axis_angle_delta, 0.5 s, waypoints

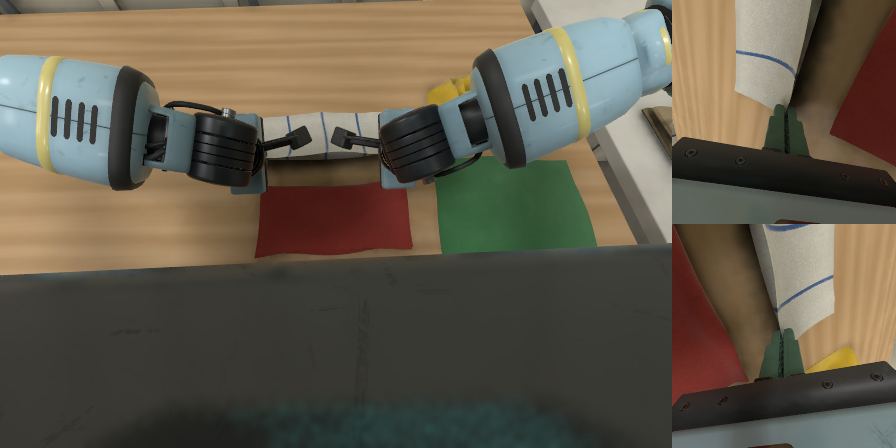R 507 -110 848, 57 -1 -82, 82 2 57, 2. L 507 115 849, 57 1 -82, -82 0 -57, 2. Base. Head -3 66. Camera 168 -3 1301, 41 -2 -91, -5 -100 0

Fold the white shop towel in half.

right position: 0.1 0.0 0.2; rotation: 0.68 -0.73 0.03 0.3; gripper: 1.2
left position: 0.0 0.0 0.2; rotation: 0.41 -0.90 -0.14 0.1; gripper: 1.7
